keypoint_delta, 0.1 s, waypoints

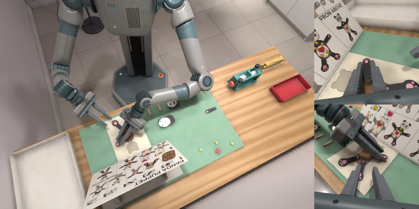R -253 913 296, 66 65 -39, -50 0 -86, 31. L -183 956 204, -49 61 -62, -78 0 62, 20. Base. Camera 1005, 1 92 39, 100 -1 0

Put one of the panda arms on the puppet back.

R501500500499500499498500500 L500512500515500488485500512 B500500500
